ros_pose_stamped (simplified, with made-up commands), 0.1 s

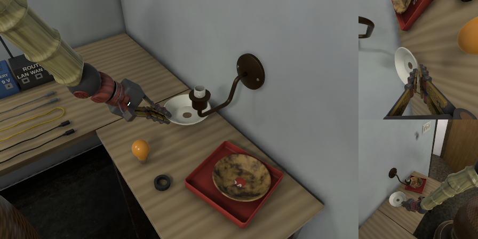R 547 354 72, 69 11 -71, -70 -11 -70, 3. Camera 438 -292 662, 17 71 -68, 96 -27 -5
pose: {position: {x: 0.5473, y: 0.3536, z: 0.0717}, orientation: {x: -0.703, y: 0.601, z: -0.245, w: 0.290}}
gripper: {position: 0.0032}

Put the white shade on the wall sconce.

pose: {position: {x: 0.5433, y: 0.3520, z: 0.1220}, orientation: {x: -0.693, y: 0.613, z: -0.250, w: 0.285}}
gripper: {position: 0.0000}
